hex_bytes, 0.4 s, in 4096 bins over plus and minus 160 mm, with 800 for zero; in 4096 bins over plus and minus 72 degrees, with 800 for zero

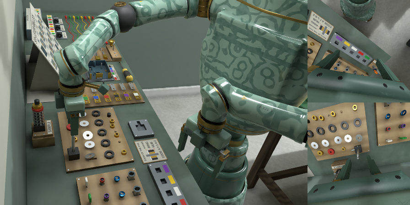R -157 556 646, 0 100 0, 38 0 -92, 45. L 203 543 547, 0 100 0, 69 0 -72, 110. Base. Camera 688, 8 56 82, 99 -15 0

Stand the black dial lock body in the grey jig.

7FE7F490D800800800985800800800800800800000800800800
